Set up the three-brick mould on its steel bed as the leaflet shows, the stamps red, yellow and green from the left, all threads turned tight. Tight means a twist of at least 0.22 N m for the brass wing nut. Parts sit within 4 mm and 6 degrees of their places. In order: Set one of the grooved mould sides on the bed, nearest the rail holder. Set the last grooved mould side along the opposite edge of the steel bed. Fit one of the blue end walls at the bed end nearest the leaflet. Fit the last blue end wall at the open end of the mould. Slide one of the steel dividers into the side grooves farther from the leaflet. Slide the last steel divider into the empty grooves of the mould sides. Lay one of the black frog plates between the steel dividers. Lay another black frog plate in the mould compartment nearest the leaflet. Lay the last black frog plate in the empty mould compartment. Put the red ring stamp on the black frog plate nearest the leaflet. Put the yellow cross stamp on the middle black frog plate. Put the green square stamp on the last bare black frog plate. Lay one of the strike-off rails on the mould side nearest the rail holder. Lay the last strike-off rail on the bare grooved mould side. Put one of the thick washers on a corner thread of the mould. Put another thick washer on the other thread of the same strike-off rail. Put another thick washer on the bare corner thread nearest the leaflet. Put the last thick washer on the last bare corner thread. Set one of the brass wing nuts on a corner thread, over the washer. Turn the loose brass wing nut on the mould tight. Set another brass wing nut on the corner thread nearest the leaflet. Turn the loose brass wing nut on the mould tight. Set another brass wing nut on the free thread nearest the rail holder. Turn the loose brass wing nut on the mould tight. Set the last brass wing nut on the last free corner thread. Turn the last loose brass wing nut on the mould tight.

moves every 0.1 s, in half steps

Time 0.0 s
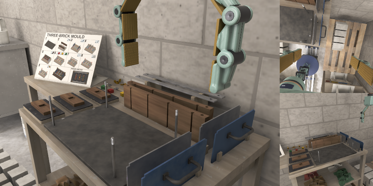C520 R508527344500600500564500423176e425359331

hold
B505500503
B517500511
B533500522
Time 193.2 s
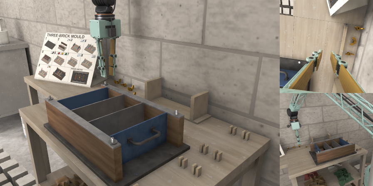C520 R462579540499600498577502564034e420431452

R496548602
R495548600
R495548598
R499548591
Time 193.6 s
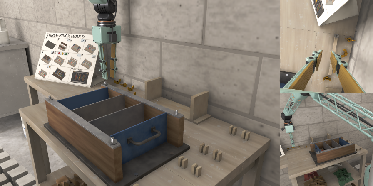C520 R461588560499600498577502564034e420450465

R498548578504498499500
R498538552
R500528531
R501514513
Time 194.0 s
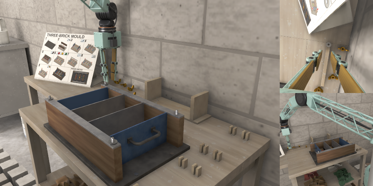C520 R460596572500600498576502565034e420465473

hold
hold
R501500499503500500500
hold
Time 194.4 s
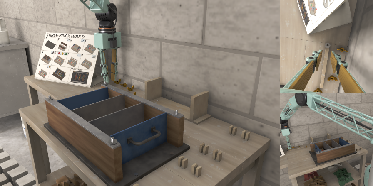C520 R460596572500600499576500565034e420464473

hold
R499504501500500500484
R499508501500500500466
R499512501
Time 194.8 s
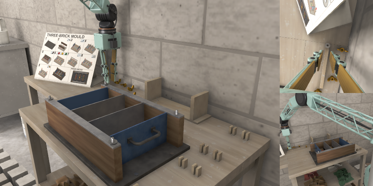C520 R460597572500600500576500565021e420464473

R500512500500502500500
R500516500
R500522500
R500522500
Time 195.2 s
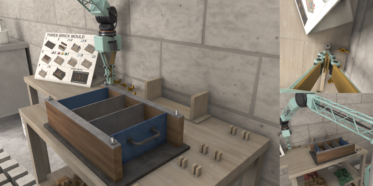C520 R460600572500600500577500564000e420466473

R499518501
R496508507
R490504513
R486500517
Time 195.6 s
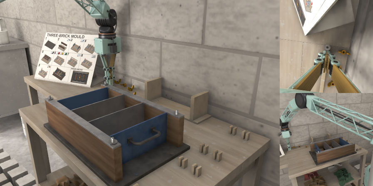C520 R460603573500600500577500564000e420469475

R487500515
R491500511
hold
R500496500
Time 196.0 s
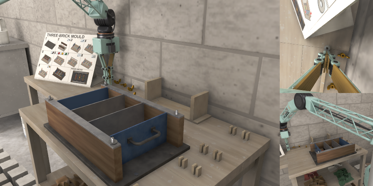C520 R457603576500600499577500564000e418470476

R500490500
R500480500
R500474500500500500510
R499464501
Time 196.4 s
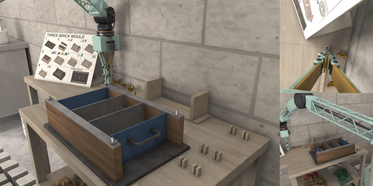C520 R458600576500600500577500564000e418468475

R494458506500500500530
R489466514
R484486518500500500520
R487510515
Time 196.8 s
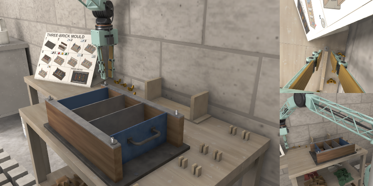C520 R455593578500600500577500564036e417466475

R494518508
R500512503
R500506500
hold
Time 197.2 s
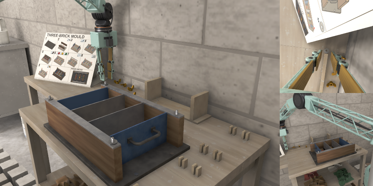C520 R455595579500600500577500564036e416469476

hold
R500510500
R499520501
R499536501
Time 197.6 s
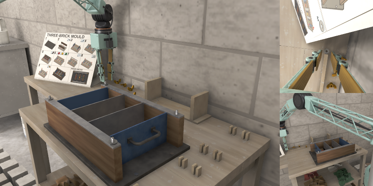C520 R455597579500600500577500564036e416470476

R499540501
R500536500
R500524500
R500512500
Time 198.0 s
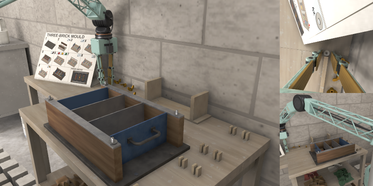C520 R454604579500600500577500564036e417474478

hold
hold
R500506500500500500490
R500506500500500500490
R500506500500500500490
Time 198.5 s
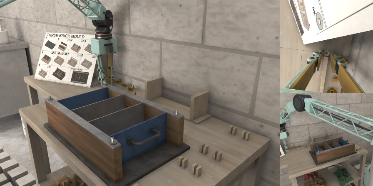C520 R454604579500600500577500564029e417474478

R500506500500500500490
R500504500500500500490
hold
hold
hold
